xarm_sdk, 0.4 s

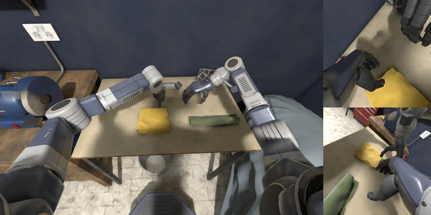R 555 -196 907, -1 17 -99, -4 98 17, 69, tips 15 4 125, 21 89 125, 4 89 125, -12 90 122, -28 92 108. L 587 -26 877, -16 3 -99, -96 23 17, 40, tips 15 -20 124, 21 -75 125, 4 -75 125, -13 -75 122, -27 -77 109. Base. Head -3 50. Camera 112 -6 1403, 64 -3 -77, -5 -100 0
right.set_servo_cartesian([554.5, -196.3, 907.4, 170.2, -0.4, -177.6])
right.set_gripper_position(615)
right.move_thumb(14.9, 4.5, 124.5)
right.move_index(21.0, 88.9, 125.5)
right.move_middle(4.0, 88.9, 125.1)
right.move_ring(-12.4, 90.1, 121.9)
right.move_little(-27.8, 91.6, 108.4)
left.set_servo_cartesian([587.1, -26.3, 877.1, 170.5, -0.3, -103.3])
left.set_gripper_position(354)
left.move_thumb(15.1, -19.7, 124.3)
left.move_index(20.7, -74.5, 125.4)
left.move_middle(4.0, -74.9, 125.0)
left.move_ring(-12.8, -74.7, 121.9)
left.move_little(-27.5, -77.3, 109.4)
base.move(0.0, 0.0, 0.0)
head.move(-3.1, 49.9)

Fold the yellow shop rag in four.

right.set_servo_cartesian([554.4, -195.6, 907.6, 170.2, -0.4, -177.6])
right.set_gripper_position(618)
right.move_thumb(15.2, 4.7, 124.5)
right.move_index(21.0, 89.7, 125.4)
right.move_middle(4.0, 89.1, 125.1)
right.move_ring(-12.4, 89.9, 121.9)
right.move_little(-27.8, 91.2, 108.1)
left.set_servo_cartesian([577.7, -10.6, 876.7, 173.1, -0.8, -117.8])
left.set_gripper_position(789)
left.move_thumb(15.2, 5.3, 124.3)
left.move_index(20.8, -98.8, 125.6)
left.move_middle(4.0, -99.4, 125.1)
left.move_ring(-12.8, -98.7, 121.0)
left.move_little(-27.8, -99.3, 104.5)
base.move(-0.1, 0.2, 0.0)
